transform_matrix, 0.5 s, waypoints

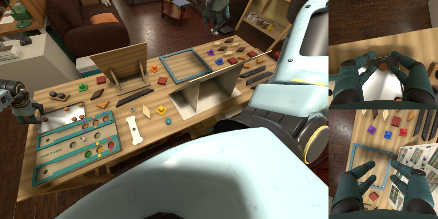R 544 -531 292, 6 -34 -94, -98 -17 0, 32, tips 19 -24 131, 19 24 131, -19 24 131, -19 -24 131. L 629 442 45, 10 41 -91, 97 -25 0, 31, tips 19 24 131, 19 -24 131, -19 -24 131, -19 24 131. Base. Camera 113 -31 558, 42 -23 -88, -47 -88 0
right matrix: 0.162 -0.985 0.063 0.544 -0.925 -0.174 -0.338 -0.531 0.344 -0.003 -0.939 0.292; gripper: 0.032; thumb: 0.019 -0.024 0.131; index: 0.019 0.024 0.131; middle: -0.019 0.024 0.131; ring: -0.019 -0.024 0.131
left matrix: 0.228 0.968 0.104 0.629 0.878 -0.250 0.408 0.442 0.421 -0.002 -0.907 0.045; gripper: 0.031; thumb: 0.019 0.024 0.131; index: 0.019 -0.024 0.131; middle: -0.019 -0.024 0.131; ring: -0.019 0.024 0.131
base: 0.000 0.000 0.000

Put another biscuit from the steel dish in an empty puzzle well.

right matrix: 0.162 -0.985 0.063 0.544 -0.925 -0.174 -0.337 -0.531 0.343 -0.003 -0.939 0.292; gripper: 0.033; thumb: 0.019 -0.025 0.131
left matrix: 0.236 0.966 0.106 0.629 0.876 -0.259 0.407 0.442 0.421 -0.003 -0.907 0.026; index: 0.019 -0.024 0.130; ring: -0.019 0.025 0.131
